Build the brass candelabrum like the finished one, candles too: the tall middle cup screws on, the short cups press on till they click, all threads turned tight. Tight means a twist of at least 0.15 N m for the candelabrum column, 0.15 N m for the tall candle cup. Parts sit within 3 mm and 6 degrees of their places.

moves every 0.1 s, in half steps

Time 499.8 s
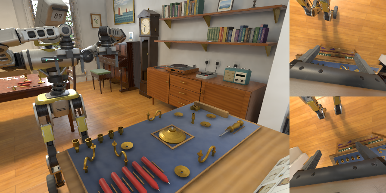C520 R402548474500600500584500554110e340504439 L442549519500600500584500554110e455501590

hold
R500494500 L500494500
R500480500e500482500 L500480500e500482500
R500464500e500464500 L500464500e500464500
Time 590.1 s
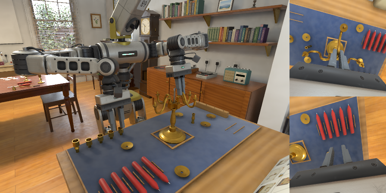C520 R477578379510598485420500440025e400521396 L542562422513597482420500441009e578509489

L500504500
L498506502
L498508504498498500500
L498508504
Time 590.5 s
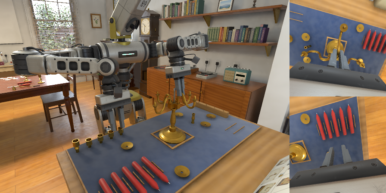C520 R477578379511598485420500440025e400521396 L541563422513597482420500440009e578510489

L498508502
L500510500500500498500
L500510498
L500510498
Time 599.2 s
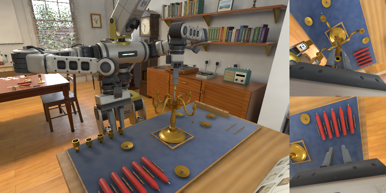C520 R477578379511598485420500440025e400521396 L536551430500600500490500400017e576503489

hold
L500520500
L500542500
L500556500
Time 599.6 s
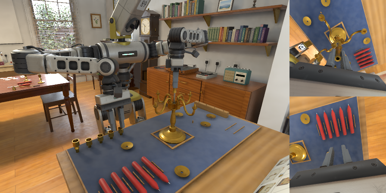C520 R477578379511598485420500440025e400521396 L536557430500600500490500400017e577505489

L502558500
L500556500
L500548500
L500530500
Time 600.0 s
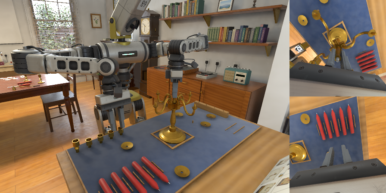C520 R477578379511598485420500440025e400521396 L536568430500600500490500400017e578511488

hold
hold
hold
L500500500502500500516
hold
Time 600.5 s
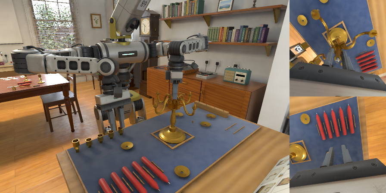C520 R477578379511598485420500440025e400521396 L536568430500600501490501400033e578511488

hold
hold
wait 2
R504504523502498502500 L500478500
R507510547506496505517 L500454500
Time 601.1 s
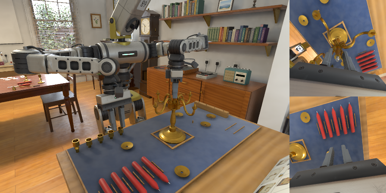C520 R478578382510599487420499439028e400521396 L536565430500600501490501400033e578511488

R510528575508494505500 L500438500
R512548592508492505525 L504438502
R510570596509490507500 L521458508
R509586587511488509508 L545482515e517490532
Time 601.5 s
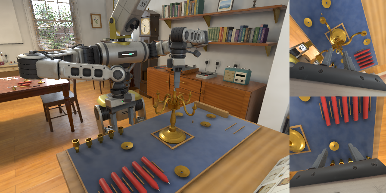C520 R479588398506599492424500435066e405524395 L537555431500600501490501400033e578506490

R505596567511486509500 L572498526
R501598546511484509500 L591506536
R499584524507486507500 L598516546
R499560510 L597524554
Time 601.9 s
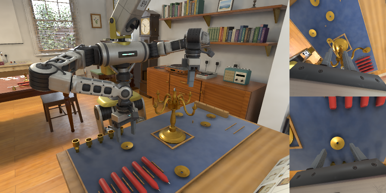C520 R480609409500600500431500427074e412533394 L557557439500600501490501400033e585508503

R500530502502496500500 L592532560
R500510498500498500500 L586540565500500500500
L581546569
L579548571
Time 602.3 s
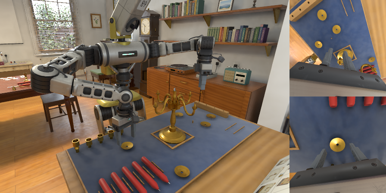C520 R480612409500600500432500427074e413535394 L576566453499600500490500400033e590514522

L579546571
L581544567e500520578
L582542561e495512564
Re502494498 L577536554
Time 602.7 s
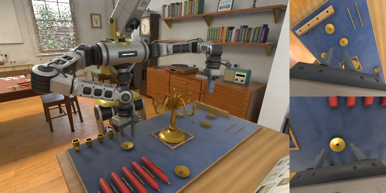C520 R480612409500600500432500427074e413535394 L593575467499600500490500400033e590519538

L562526543
R500498500 L543518529
L523510514
hold
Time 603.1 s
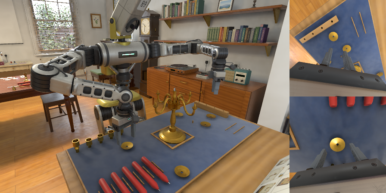C520 R480611409500600500432500427074e413534394 L601578473500600500490500400033e590520543

hold
hold
R500518500
R500534500
R502542502
